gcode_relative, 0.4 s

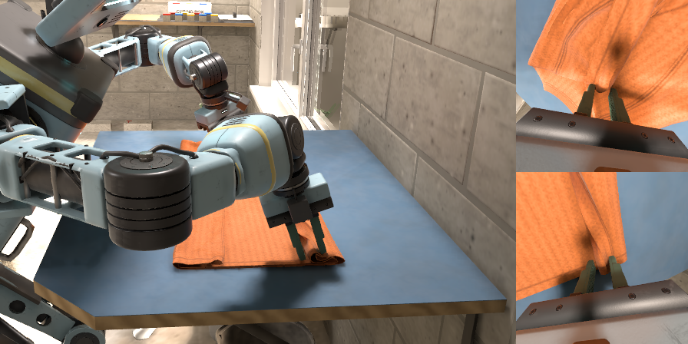R 578 -239 826, 33 1 -95, 95 -1 33, 26. L 479 300 834, 24 17 -96, -79 -54 -29, 26. Base. Camera 359 -1126 1302, 13 93 -35, 99 -13 3

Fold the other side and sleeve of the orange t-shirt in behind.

T1 G91 G1 X-19.9 Y0.7 Z0.5 A-0.4 B7.0 C0.0 S25.7
T2 G91 G1 X-18.9 Y-11.8 Z-0.4 A-4.7 B6.2 C-0.3 S25.7
